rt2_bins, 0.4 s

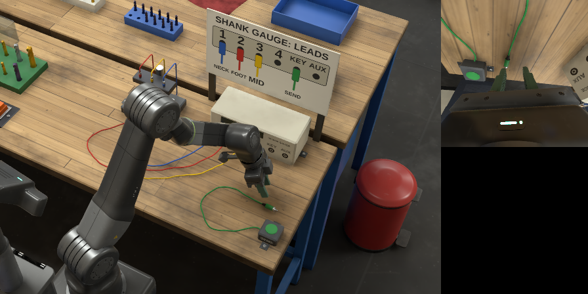R 541 -284 71, 11 -32 -94, 95 32 0, 35. Base. Camera -574 -675 1629, 58 28 -76, 47 -88 3

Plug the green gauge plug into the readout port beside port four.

0 118 113 116 129 128 76 173 128 128 128
